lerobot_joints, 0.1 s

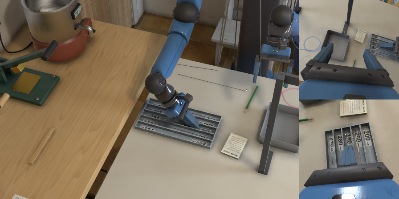R joints 6 36 49 40 -87 86, 644 -128 21, 5 64 -77, 100 -8 0, 0. L joints -19 7 128 -13 -98 -165, 536 110 198, 63 2 -78, 3 -100 0, 94. Torso joints 665. Camera 1756 120 1453, -62 -23 -75, -29 96 -5
{"right_j1.pos": 5.6, "right_j2.pos": 36.0, "right_j3.pos": 49.0, "right_j4.pos": 39.7, "right_j5.pos": -87.1, "right_j6.pos": 86.0, "right_grip.pos": 0, "left_j1.pos": -19.1, "left_j2.pos": 7.4, "left_j3.pos": 127.5, "left_j4.pos": -13.0, "left_j5.pos": -97.6, "left_j6.pos": -165.5, "left_grip.pos": 100, "t1.pos": 665.2}

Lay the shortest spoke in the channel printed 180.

{"right_j1.pos": 5.6, "right_j2.pos": 36.2, "right_j3.pos": 48.5, "right_j4.pos": 39.6, "right_j5.pos": -87.1, "right_j6.pos": 85.6, "right_grip.pos": 16, "left_j1.pos": -19.1, "left_j2.pos": 7.4, "left_j3.pos": 127.5, "left_j4.pos": -13.0, "left_j5.pos": -97.6, "left_j6.pos": -165.5, "left_grip.pos": 100, "t1.pos": 665.2}
